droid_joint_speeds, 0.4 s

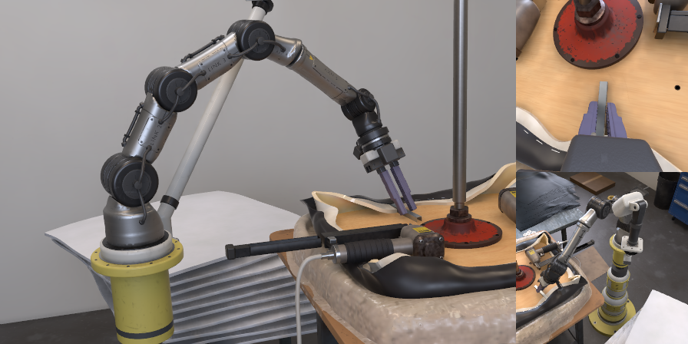R joints -59 32 26 71 -39 47 125, 376 421 43, 48 -9 -87, -58 -78 -24, 12. Camera 943 -994 529, -53 81 -25, 84 54 -6

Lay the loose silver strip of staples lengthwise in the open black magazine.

[0.00, 0.00, 0.00, 0.00, 0.00, 0.00, 0.00, 0.91]
